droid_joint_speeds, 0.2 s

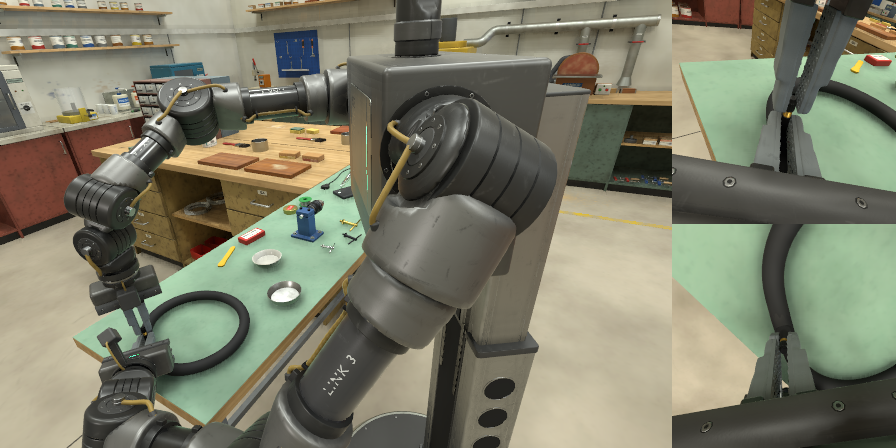R joints 93 -7 -127 63 -57 19 45, 589 -32 69, 0 -1 -100, -87 -48 0, 9. L joints 31 12 -35 67 -48 5 -163, 587 -24 37, 30 -92 -26, -95 -31 0, 9. Torso joints 823. Base. Camera 207 549 568, -4 -89 -46, -100 8 -5

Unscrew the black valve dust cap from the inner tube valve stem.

[-0.02, 0.02, 0.03, 0.01, -0.01, -0.03, -2.10, 1.00, 0.00, 0.00, 0.00, -0.02, 0.01, 0.01, -0.02, 1.00, 0.007, 0.000, 0.000, 0.00]
